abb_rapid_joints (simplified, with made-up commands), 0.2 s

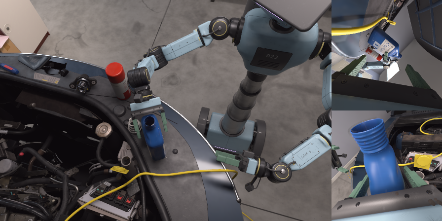R joints 45 56 -8 96 80 -73 -14, 559 -390 1321, 74 43 -51, 50 -87 0, 91. L joints 84 8 -90 50 1 50 -162, 576 -131 1294, -3 -100 1, 43 0 90, 110. Torso joints 455. Camera 863 -207 2163, -43 -17 -89, -28 96 -5
T_ROB_R: MoveAbsJ [44.8,55.9,-8.1,95.9,79.7,-73.3,-13.9], v10, fine, tool0;
T_ROB_R: g_MoveTo 91.3;
T_ROB_L: MoveAbsJ [83.6,7.8,-89.9,49.6,0.8,49.7,-161.6], v10, fine, tool0;
T_ROB_L: g_MoveTo 110.0;
Set_torso [454.7];

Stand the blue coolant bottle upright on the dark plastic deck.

! wait
